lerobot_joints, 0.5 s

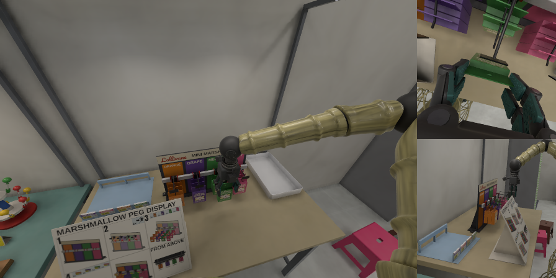R joints 119 39 60 129 -79 -68 68, 547 -84 224, 0 0 -100, 24 -97 0, 69. Torso joints 671. Base. Camera 138 -1 760, 84 0 -55, 0 -100 0
{"j1.pos": 119.3, "j2.pos": 38.6, "j3.pos": 59.5, "j4.pos": 129.1, "j5.pos": -78.7, "j6.pos": -67.6, "j7.pos": 68.5, "grip.pos": 62, "t1.pos": 671.3, "forward.pos": 0.0, "left.pos": 0.0, "turn_left.pos": 0.0}

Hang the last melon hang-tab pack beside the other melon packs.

{"j1.pos": 115.1, "j2.pos": 36.4, "j3.pos": 57.6, "j4.pos": 126.1, "j5.pos": -83.3, "j6.pos": -65.0, "j7.pos": 69.4, "grip.pos": 60, "t1.pos": 672.2, "forward.pos": 0.1, "left.pos": 0.0, "turn_left.pos": 0.0}
